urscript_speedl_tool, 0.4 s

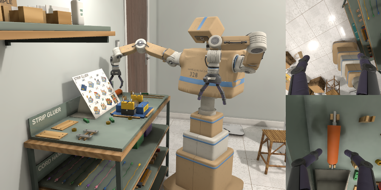R -230 444 2096, 0 100 0, 96 0 -29, 60, tips 0 -38 146, 0 38 146. L 370 359 1323, 0 100 0, -75 0 67, 126, tips 0 75 146, 0 -74 147. Base. Camera 1354, 0 24 97, 100 1 0

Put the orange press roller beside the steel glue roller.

speedl(in_tool([0.000, 0.001, 0.091, 0.00, 0.00, 0.00]), a=5) # right
rq_move(133) # right
set_thumb([0.000, 0.000, 0.000]) # right
set_index([0.000, 0.000, 0.000]) # right
speedl(in_tool([0.000, 0.000, 0.000, 0.00, 0.00, 0.00]), a=5) # left
rq_move(0) # left
set_thumb([0.000, 0.000, 0.000]) # left
set_index([0.000, 0.000, 0.000]) # left
set_base([0.000, 0.000, 0.000])
